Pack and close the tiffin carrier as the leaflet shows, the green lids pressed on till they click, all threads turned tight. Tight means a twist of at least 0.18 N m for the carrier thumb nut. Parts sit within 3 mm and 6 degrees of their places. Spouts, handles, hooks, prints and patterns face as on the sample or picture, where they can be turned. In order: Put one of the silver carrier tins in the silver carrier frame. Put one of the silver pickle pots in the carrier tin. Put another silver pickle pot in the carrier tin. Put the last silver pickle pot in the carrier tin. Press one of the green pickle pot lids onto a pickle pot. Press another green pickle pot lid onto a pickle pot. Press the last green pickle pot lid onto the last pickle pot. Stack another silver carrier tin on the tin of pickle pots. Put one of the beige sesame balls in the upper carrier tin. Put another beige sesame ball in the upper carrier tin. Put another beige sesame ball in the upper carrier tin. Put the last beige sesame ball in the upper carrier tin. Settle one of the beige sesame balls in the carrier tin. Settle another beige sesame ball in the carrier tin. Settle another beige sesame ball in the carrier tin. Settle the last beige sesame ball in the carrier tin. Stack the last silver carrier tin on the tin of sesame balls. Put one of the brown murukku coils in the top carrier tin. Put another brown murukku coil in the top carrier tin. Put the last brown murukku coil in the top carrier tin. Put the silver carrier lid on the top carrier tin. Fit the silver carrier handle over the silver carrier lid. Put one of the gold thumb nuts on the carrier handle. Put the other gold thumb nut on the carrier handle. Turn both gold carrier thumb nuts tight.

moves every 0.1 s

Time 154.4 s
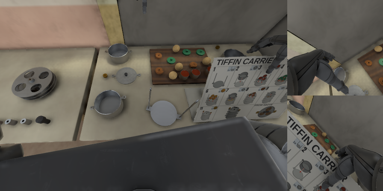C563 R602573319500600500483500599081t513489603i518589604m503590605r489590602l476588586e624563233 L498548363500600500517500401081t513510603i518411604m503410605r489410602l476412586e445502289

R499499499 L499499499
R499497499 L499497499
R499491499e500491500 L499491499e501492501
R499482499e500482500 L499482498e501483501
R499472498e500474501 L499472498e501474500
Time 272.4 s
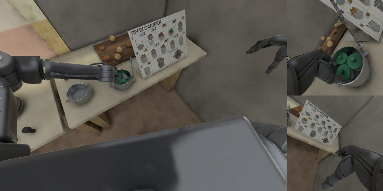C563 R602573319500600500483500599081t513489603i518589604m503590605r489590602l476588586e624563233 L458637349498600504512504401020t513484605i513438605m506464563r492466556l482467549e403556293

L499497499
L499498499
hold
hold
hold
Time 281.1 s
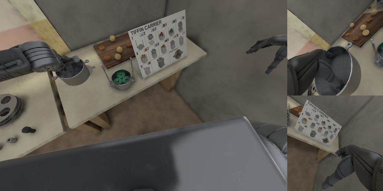C563 R603573320500600500483500599081t513489603i518589604m503590605r489590602l476588586e625563233 L418601334500600500543500410081t510507604i519402600m503402605r492466556l482467550e376543259

L556453520500518500500e523466534
L560460522500518500500e528466538
L564468523500518500500e532473541
L567478525500518500500e537479544
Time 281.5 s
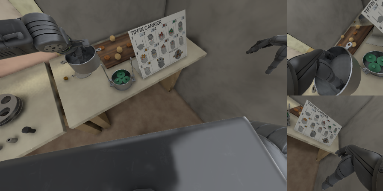C563 R603573320500600500483500599081t513489603i518589604m503590605r489590602l476588586e625563233 L436589341499600500526500403081t510507604i519402600m503402605r492466556l482467550e383534270

L568488525500517500500e539487544
L566504525501517500500e541496544
L561519522501515499500
L546538517501511499500
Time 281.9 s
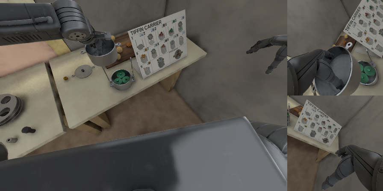C563 R602573319500600500483500599081t513489603i518589604m503590605r489590602l476588586e624563233 L456588348499600500508500400081t510507604i519401600m503402605r492466556l482467550e395531283

L530549510501507499500
L514547504
L505537501
L501524499
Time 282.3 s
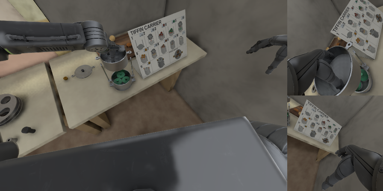C563 R602573319500600500483500599081t513489603i518589604m503590605r489590602l476588586e624563233 L464601351499600500502500400081t510507604i519401600m503401605r492466556l482467550e400538290

L499514499
L499508499
L499504499
hold
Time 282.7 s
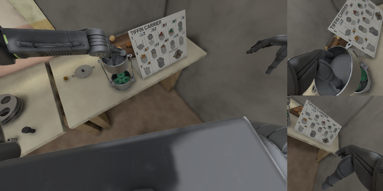C563 R602573319500600500483500599081t513489603i518589604m503590605r489590602l476588586e624563233 L464605351499600500502500400081t510507604i519401600m503401605r492466556l482467550e401540291

hold
hold
hold
L499502501499500500500
L498506503499499500500
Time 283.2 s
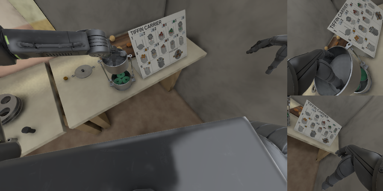C563 R602573319500600500483500599081t513489603i518589604m503590605r489590602l476588586e624563233 L464606352499600500502500400081t510507604i519401600m503401605r492466556l482467550e401541291

L499509503
L499511502
L499511500
L499511499
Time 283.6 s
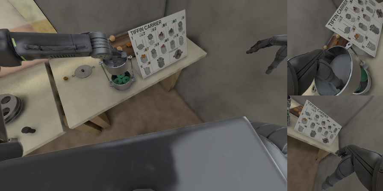C563 R602573319500600500483500599081t513489603i518589604m503590605r489590602l476588586e624563233 L464609352499600499503499400081t510507604i519401600m503401605r492466556l482467550e402543292

L499511498
L499511498
L499510499
L499510499
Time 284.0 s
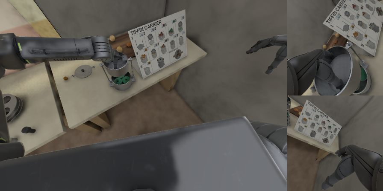C563 R602573319500600500483500599081t513489603i518589604m503590605r489590602l476588586e624563233 L464613352499600499503499400081t510507604i519401600m503401605r492466556l482467550e402545292

L500507499
hold
hold
hold
hold
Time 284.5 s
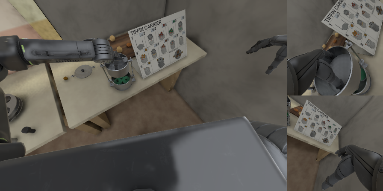C563 R602573319500600500483500599081t513489603i518589604m503590605r489590602l476588586e624563233 L464614352499600499503499400081t510507604i519401600m503401605r492466556l482467550e402546292

L499510498
L499522498
L499538498
L499548499
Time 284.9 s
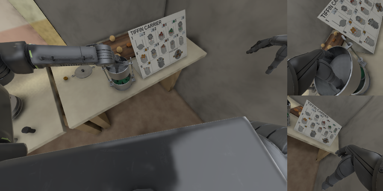C563 R602573319500600500483500599081t513489603i518589604m503590605r489590602l476588586e624563233 L464621352499600499503499400081t510507604i519401600m503401605r492466556l482467550e402549293

L499546499e507528504
L499538499e506521503
L499524498
hold
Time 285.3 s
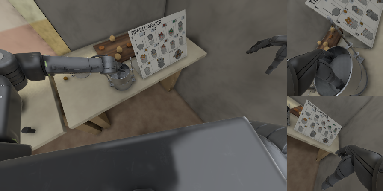C563 R602573319500600500483500599081t513489603i518589604m503590605r489590602l476588586e624563233 L464633352499600499503499400081t510507604i519401600m503401605r492466556l482467550e404557294

hold
hold
hold
Lt502497500i501515505m502515500
Lt502491500i501520505m502520500
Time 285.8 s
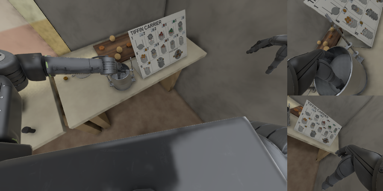C563 R602573319500600500483500599081t513489603i518589604m503590605r489590602l476588586e624563233 L464633352499600500503500400081t511507604i519408603m504407605r492466556l482467550e405557294

Li501520504m502519500
Li500511500m501512500
Lt501494500
Lt501496499i500502501m500500501
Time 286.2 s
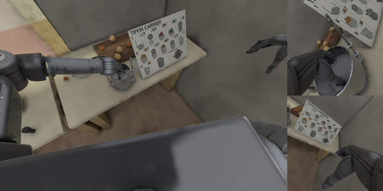C563 R602573319500600500483500599081t513489603i518589604m503590605r489590602l476588586e624563233 L464633352499600499503500400059t513495606i520423605m505423605r492466556l482467550e405557294

L500500499t501487498i500493501m500493501r500500499l500500499
Lt500503500i500495501m500503500l500499500
Lt500498500i500503500m500503499l500499500
Lt500489499i500513500m500511499r500500498l500500499
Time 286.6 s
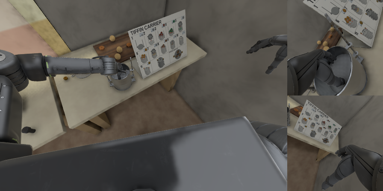C563 R602573319500600500483500599081t513489603i518589604m503590605r489590602l476588586e624563233 L464634352499600499503500400057t513492605i520422606m505424605r492466555l482467550e405557294

Lt501474495i499517499m500512498r500500497l500500498
Lt500505500i500497499m500501500r500500501l500501501
L499494499i500496499
L499485499t499517502i501496500m500496501r500500502
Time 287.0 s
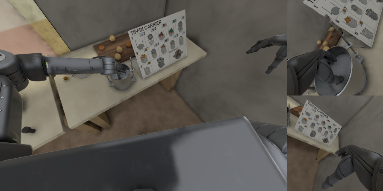C563 R602573319500600500483500599081t513489603i518589604m503590605r489590602l476588586e624563233 L464633352499600499503500400051t513490605i520426605m505427605r492467555l482468550e405557294

L498471500t500508500i501500500m500498501
Re500499501 L496457502500500499500m500499500e493474496
L489451510500499498500i500499500
L478453523
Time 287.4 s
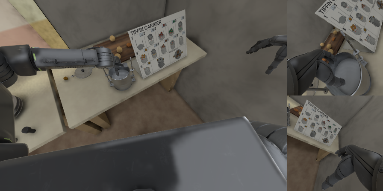C563 R602573319500600500483500599081t513489603i518589604m503590605r489590602l476588586e624563233 L462621354500600500503500400055t513494605i520426605m505426605r492466555l482468550e403552293

L468466535500498497500
L459483545500497496500
L453498549500496495500e498503498
Re500497500 L448508548501496495500
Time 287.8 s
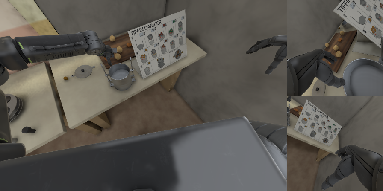C563 R602573319500600500483500599081t513489603i518589604m503590605r489590602l476588586e624563233 L451616367504600499506498400056t513494605i520426605m505426605r492466555l482468550e401548291

L443513542501496494500
L438517532502496495500
L435519521502496495500
L434520509502496495500
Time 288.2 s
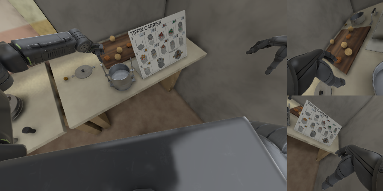C563 R602574319500600500483500599081t513489603i518589604m503590605r489590602l476588586e624563232 L433621378510599500510499401056t513494605i520426605m505426605r492466555l482468550e399553290

L441517502502496496500
L452514497501497497500
L467510496501498498500
L481505497
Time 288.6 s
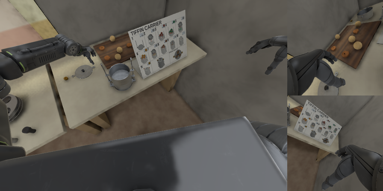C563 R603574319500600500483500599081t513489603i518589604m503590605r489590602l476588586e625563232 L420626378514599501513499401056t513494605i520426605m505426605r492466555l482468550e395557286

hold
hold
hold
hold
B502501497
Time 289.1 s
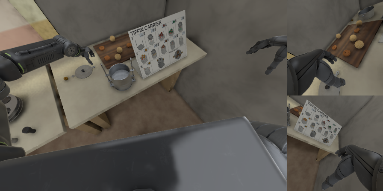C563 R603574319500600500483500599081t513489603i518589604m503590605r489590602l476588586e624563232 L418626378514599501513499401056t513494605i520426605m505426605r492466555l482468550e394558286

B509505487
B519510472
B529515456
B537519444
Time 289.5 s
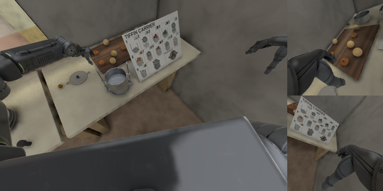C563 R602574320500600500483500599081t513489603i518589604m503590605r489590602l476588586e625563235 L418626378514599502513500401056t513494605i520426605m505426605r492466555l482468550e394558283

B544522434
B549523427
B551524423
B551524423
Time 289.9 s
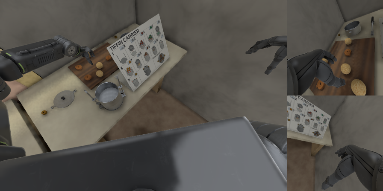C563 R603574320500600500483500599081t513489603i518589604m503590605r489590602l476588586e626563234 L418626378514599501513499401056t513494605i520426605m505426605r492466555l482468550e395558281

B549523427
B545521433
B538519443
B529515455
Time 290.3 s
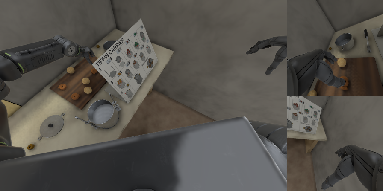C563 R603574319500600500483500599081t513489603i518589604m503590605r489590602l476588586e626563232 L418627377514599501513499401056t513494605i520426605m505426605r492466555l482468550e395558282

B520511469
B510505484
hold
hold
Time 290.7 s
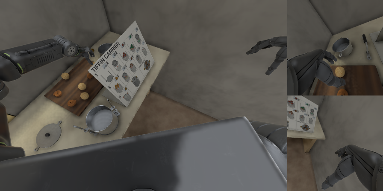C563 R603573319500600500483500599081t513489603i518589604m503590605r489590602l476588586e625563231 L418626377514599501513499401056t513494605i520426605m505426605r492466555l482468550e394558285

hold
hold
hold
hold
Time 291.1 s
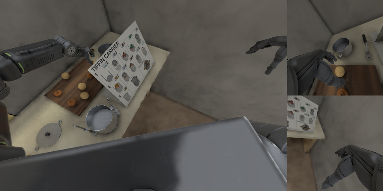C563 R603574319500600500483500599081t513489603i518589604m503590605r489590602l476588586e625563232 L418626378514599501513499401056t513494605i520426605m505426605r492466555l482468550e394558286

hold
hold
hold
Lt500503500i499497500m500507498
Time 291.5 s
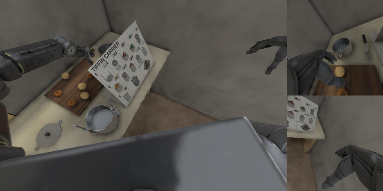C563 R603574319500600500483500599081t513489603i518589604m503590605r489590602l476588586e624563232 L418626378514599501513500401056t513494605i520426605m505426605r492466555l482468550e394558286

Lt499508500i496492500m499524488
Lt500513499i495487499m499533473
Lt500513498i495490499m500529462
Li496493498m501515469
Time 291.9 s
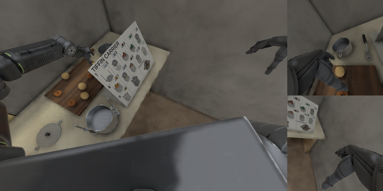C563 R603574319500600500483500599081t513489603i518589604m503590605r489590602l476588586e624563232 L418626378514599501513499401057t513507604i515413605m504462573r492466555l482468550e394558286

Lt500505499
hold
hold
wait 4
L498501501501497498500t500497501i499509502
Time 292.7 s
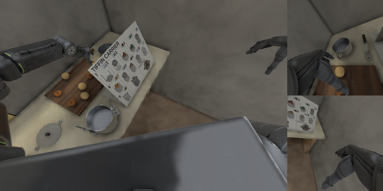C563 R603574319500600500483500599081t513489603i518589604m503590605r489590602l476588586e624563232 L418626378514599501513499401061t513511603i513411604m505463563r492466555l482468550e394558286

L496504503502495495500t500491502i499511502
L493507506503490491500t500489501i500510501
L490510509504487488500t500488500i500506500
L487512511505483485500t500491500i500505500
